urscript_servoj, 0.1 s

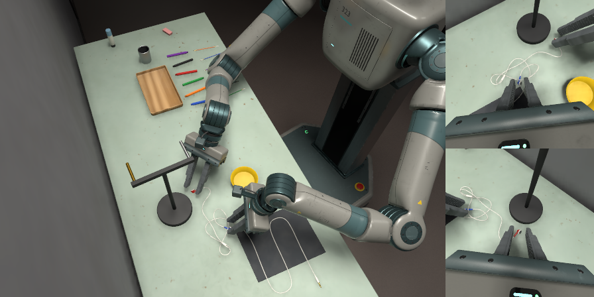R joints 46 11 -47 97 -153 87 28, 719 7 26, 52 24 -82, 41 -91 0, 33. L joints 48 35 -46 103 52 -86 -164, 690 183 28, 37 -23 -90, -53 -85 0, 25. Torso joints 690. Camera 917 480 1047, -29 -45 -85, -83 56 0
servoj([0.8001, 0.1949, -0.8219, 1.6877, -2.6769, 1.5238, 0.4912]) # right
rq_move(189) # right
servoj([0.8417, 0.6047, -0.8020, 1.7899, 0.9030, -1.5044, -2.8675]) # left
rq_move(205) # left
set_torso([0.690])

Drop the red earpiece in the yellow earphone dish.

servoj([0.8026, 0.1865, -0.8388, 1.6510, -2.6922, 1.4957, 0.5077]) # right
servoj([0.8328, 0.5938, -0.8106, 1.7657, 0.8860, -1.4793, -2.8776]) # left
